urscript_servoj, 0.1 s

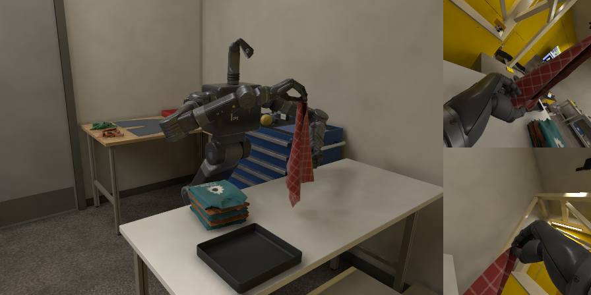R joints 77 52 -55 107 109 -19 -19, 512 -72 1301, 45 74 -50, 26 43 87, 0, tips 15 42 123, 21 55 125, 4 50 126, -12 47 122, -28 49 109. L joints 53 54 -78 112 113 3 35, 453 39 1023, -4 -99 -16, -100 4 0, 28, tips 15 -25 125, 21 -68 126, 4 -68 125, -13 -69 122, -27 -71 109. Torso joints 342. Base. Camera 1345 -1079 1482, -77 57 -29, 60 80 2
servoj([1.3355, 0.9094, -0.9603, 1.8670, 1.9096, -0.3365, -0.3306]) # right
rq_move(255) # right
set_thumb([0.015, 0.042, 0.123]) # right
set_index([0.021, 0.055, 0.125]) # right
set_middle([0.004, 0.050, 0.126]) # right
set_ring([-0.012, 0.047, 0.122]) # right
set_little([-0.028, 0.049, 0.109]) # right
servoj([0.9199, 0.9457, -1.3552, 1.9490, 1.9670, 0.0568, 0.6104]) # left
rq_move(180) # left
set_thumb([0.015, -0.025, 0.125]) # left
set_index([0.021, -0.068, 0.126]) # left
set_middle([0.004, -0.068, 0.125]) # left
set_ring([-0.013, -0.069, 0.122]) # left
set_little([-0.027, -0.071, 0.109]) # left
set_torso([0.342])
set_base([0.000, 0.000, 0.0000])

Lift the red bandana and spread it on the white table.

servoj([1.3340, 0.9096, -0.9595, 1.8673, 1.9108, -0.3366, -0.3327]) # right
set_thumb([0.017, 0.056, 0.118]) # right
set_index([0.020, 0.046, 0.122]) # right
set_middle([0.005, 0.044, 0.123]) # right
servoj([1.1860, 0.9562, -1.7049, 2.0247, 2.2229, 0.3042, 0.4461]) # left
set_base([0.000, 0.000, 0.0004])
